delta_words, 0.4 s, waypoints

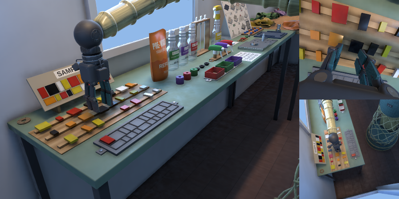R -194 359 760, 0 100 0, 67 0 74, 47. Camera 414, -3 43 90, 100 7 0

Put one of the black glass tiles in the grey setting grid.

R left 7 down 10 away 27 cw 1
